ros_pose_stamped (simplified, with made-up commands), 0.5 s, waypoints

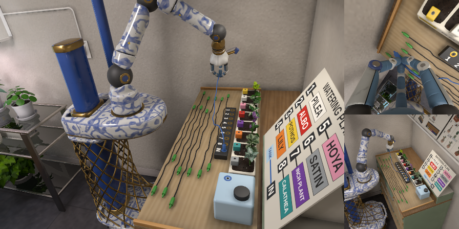R 456 307 179, -3 40 -92, -1 -92 -40, 2, tips 0 -10 145, 8 3 147, -8 3 147. Base. Camera 622 -910 661, -31 81 -50, 95 29 -11
pose: {position: {x: 0.4563, y: 0.3072, z: 0.1787}, orientation: {x: -0.979, y: 0.001, z: 0.014, w: 0.203}}
gripper: {position: 0.0021}
thumb: {thumb_x: 0.0000, thumb_y: -0.0101, thumb_z: 0.1449}
index: {index_x: 0.0075, index_y: 0.0031, index_z: 0.1473}
middle: {middle_x: -0.0084, middle_y: 0.0030, middle_z: 0.1470}
base: {forward: 0.0000, left: 0.0000, turn_left: 0.000}

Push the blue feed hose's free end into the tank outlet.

pose: {position: {x: 0.4844, y: 0.1176, z: 0.1880}, orientation: {x: -0.983, y: 0.139, z: 0.055, w: 0.108}}
gripper: {position: 0.0000}
thumb: {thumb_x: 0.0000, thumb_y: -0.0083, thumb_z: 0.1442}
index: {index_x: -0.0009, index_y: -0.0003, index_z: 0.1427}
middle: {middle_x: 0.0006, middle_y: 0.0002, middle_z: 0.1425}
